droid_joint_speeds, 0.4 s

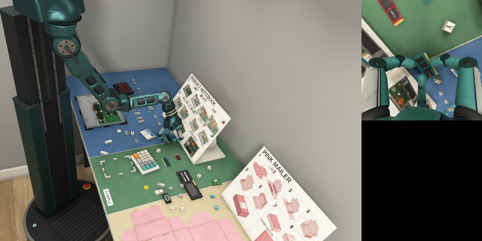R joints -57 24 70 -34 -72 -120, 389 368 27, 0 0 -100, -100 -3 0, 35, tips 0 -25 136, 24 14 137, -22 12 136. Torso joints 755. Base. Camera 1051 -727 1139, -39 69 -61, 81 58 14

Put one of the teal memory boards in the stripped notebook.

[-0.31, -0.50, 0.83, -0.15, -0.66, 0.35, 0.87, 0.000, 0.000, 0.000, 0.000, 0.000, 0.000, 0.000, 0.000, 0.000, 0.000, 0.000, 0.000, 0.000]
